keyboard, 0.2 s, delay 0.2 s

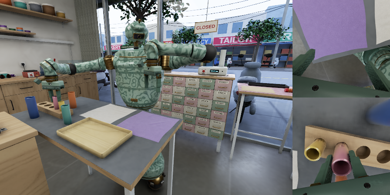R -570 250 818, -2 100 1, -99 -2 10, 34. L 31 162 745, -1 100 0, -50 -1 86, 110. Base. Camera 346, 0 28 96, 100 1 0

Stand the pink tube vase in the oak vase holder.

R> f2 x6
